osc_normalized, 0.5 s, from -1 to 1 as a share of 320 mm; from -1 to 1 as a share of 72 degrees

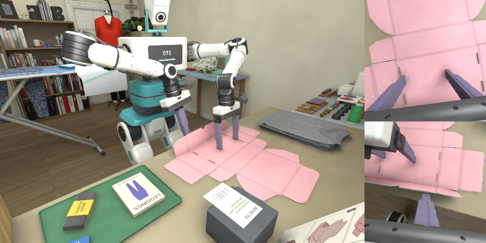R 403 -103 843, 26 16 -95, 10 -99 -14, 0. L 520 35 796, 15 1 -99, 5 -100 0, 110. Base. Camera 944 -595 1213, -69 60 -40, 66 75 0

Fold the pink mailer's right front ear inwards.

[-0.017, -0.093, -0.047, -0.005, 0.121, -0.107, 1.00, 0.000, 0.000, 0.000, 0.000, 0.000, 0.000, -0.72, 0.000, 0.000, 0.000]
